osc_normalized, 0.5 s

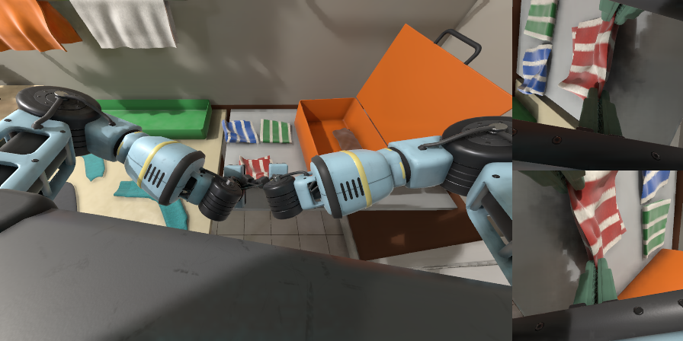R 469 -4 825, 66 8 -74, 73 14 67, 4. L 448 95 823, 67 -6 -74, -74 -13 -66, 3. Base. Head 9 57. Camera 179 11 1307, 53 9 -84, 16 -99 0

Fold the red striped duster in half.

[-0.107, -0.019, -0.092, 0.020, -0.115, -0.002, 1.00, -0.108, -0.021, -0.095, 0.015, -0.113, -0.001, 0.90, 0.000, 0.000, 0.000, 0.000, 0.000]
